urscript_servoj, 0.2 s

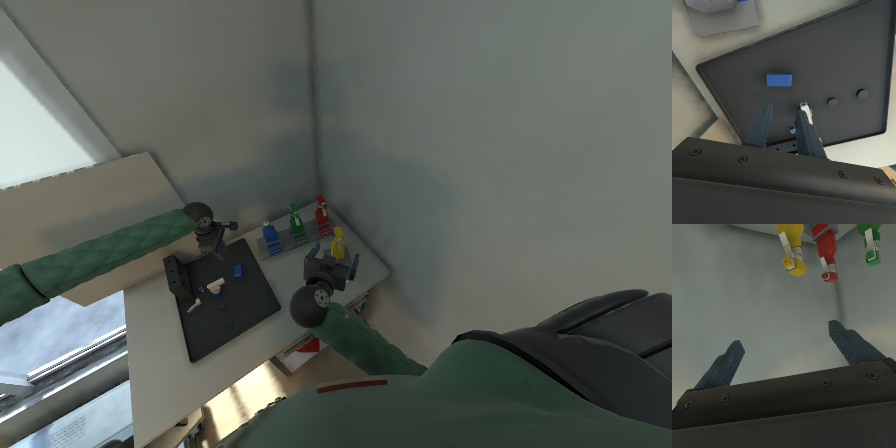R joints -7 13 -43 140 -63 -96 54, 491 -130 348, 78 -52 -35, 56 83 0, 110. L joints 61 49 -84 102 67 -78 131, 722 255 181, 0 0 -100, -97 23 0, 31. Torso joints 945. Base. Camera 136 -19 901, 63 -19 -75, -29 -96 0
servoj([-0.1154, 0.2272, -0.7590, 2.4402, -1.0982, -1.6731, 0.9465]) # right
rq_move(0) # right
servoj([1.0633, 0.8607, -1.4739, 1.7865, 1.1768, -1.3561, 2.2931]) # left
rq_move(184) # left
set_torso([0.945])
set_base([0.000, 0.000, 0.0000])

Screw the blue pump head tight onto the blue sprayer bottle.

servoj([-0.1157, 0.2280, -0.7579, 2.4386, -1.0969, -1.6722, 0.9483]) # right
servoj([1.0124, 0.9342, -1.4715, 1.8215, 1.1507, -1.3116, 2.5210]) # left
set_base([0.000, 0.000, 0.0006])
